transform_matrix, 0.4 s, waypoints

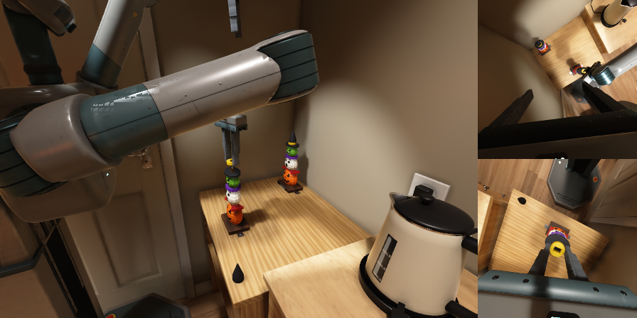R 504 9 283, 0 0 -100, -23 97 0, 37. L 612 180 713, 6 -3 -100, -48 -88 0, 128. Base. Camera 253 -659 577, 36 85 -38, 92 -40 -3
right matrix: -0.973 -0.230 0.000 0.504 -0.230 0.973 -0.001 0.009 0.000 -0.001 -1.000 0.283; gripper: 0.037
left matrix: 0.876 -0.479 0.062 0.612 -0.477 -0.878 -0.034 0.180 0.071 0.000 -0.998 0.713; gripper: 0.128
base: 0.000 0.000 0.000

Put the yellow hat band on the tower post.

right matrix: -0.973 -0.230 0.000 0.505 -0.230 0.973 -0.001 0.009 0.000 -0.001 -1.000 0.263; gripper: 0.031
left matrix: 0.876 -0.479 0.061 0.612 -0.477 -0.878 -0.033 0.180 0.069 0.000 -0.998 0.713
